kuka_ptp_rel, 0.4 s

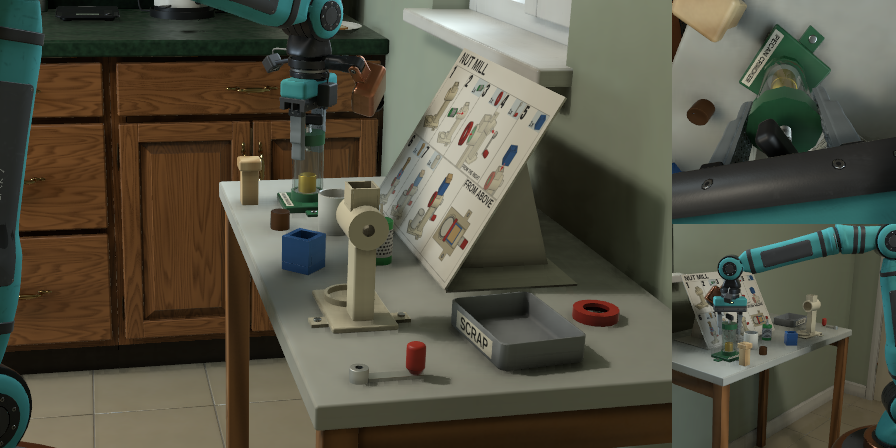R joints -52 7 101 0 72 76, 463 515 98, 0 0 -100, 40 92 0, 54. Camera 624 -1289 541, -6 95 -30, 100 7 3

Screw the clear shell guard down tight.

PTP_REL {A1 0.00, A2 0.00, A3 0.03, A4 -0.02, A5 0.14, A6 25.46}
GRIP(46.1)
